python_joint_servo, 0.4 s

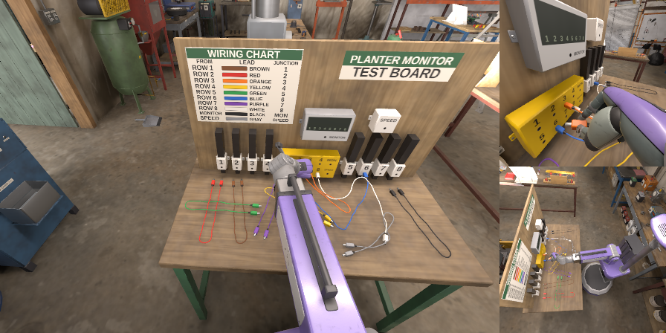R joints 6 88 41 -46 -58 113, 691 -183 1037, 59 -8 -81, -6 -100 5, 0, tips 12 41 120, 17 61 122, 7 33 70, -8 28 64, -17 31 56. Torso joints 705. Base. Camera 38 155 1692, 73 -14 -67, -19 -98 0
arm.servo_j([0.109, 1.531, 0.041, -0.800, -1.015, 1.977])
arm.gripper.move(0.000)
arm.move_thumb(0.012, 0.041, 0.120)
arm.move_index(0.017, 0.061, 0.122)
arm.move_middle(0.007, 0.033, 0.070)
arm.move_ring(-0.008, 0.028, 0.064)
arm.move_little(-0.017, 0.031, 0.056)
torso.move(0.705)
base.move(0.000, 0.000, 0.000)

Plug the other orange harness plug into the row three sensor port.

arm.servo_j([-0.121, 1.517, 0.103, -0.928, -1.296, 2.258])
arm.move_thumb(0.022, 0.070, 0.102)
arm.move_index(0.022, 0.029, 0.108)
arm.move_middle(0.007, 0.032, 0.071)
arm.move_ring(-0.008, 0.028, 0.063)
arm.move_little(-0.016, 0.031, 0.058)
